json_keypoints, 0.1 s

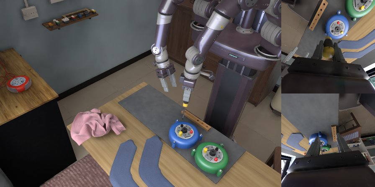R 361 -129 165, -1 45 -89, -100 0 1, 52. L 425 28 244, 1 -1 -100, 89 45 0, 32. Base. Camera 1125 474 976, -50 -55 -67, -74 67 0
{"right": {"points": [361.9, -183.2, 272.4, 397.1, -129.4, 164.8, 324.6, -129.1, 165.6]}, "left": {"points": [423.5, 29.2, 363.7, 447.9, 39.5, 243.8, 401.4, 16.1, 243.6]}, "base": [0.0, 0.0, 0.000]}

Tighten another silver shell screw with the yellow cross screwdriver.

{"right": {"points": [361.5, -183.3, 272.4, 396.8, -129.6, 164.8, 324.3, -129.3, 165.6]}, "left": {"points": [422.0, 40.7, 364.9, 433.7, 52.8, 244.8, 412.1, 25.5, 245.0]}, "base": [0.1, 0.0, 0.000]}
